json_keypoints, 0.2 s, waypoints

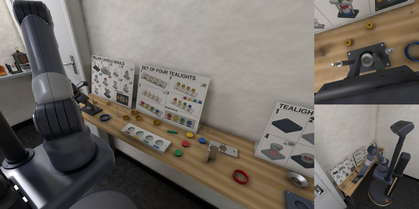R 359 354 41, 51 -1 -86, 1 -100 2, 38. Base. Camera -91 -452 535, 73 46 -51, 54 -84 1
{"arm": {"points": [297.6, 355.9, 143.6, 358.8, 383.3, 39.9, 359.6, 325.4, 41.3]}, "base": [0.0, 0.0, 0.000]}

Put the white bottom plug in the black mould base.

{"arm": {"points": [300.9, 355.9, 141.0, 362.7, 364.4, 37.9, 362.9, 344.4, 38.4]}}
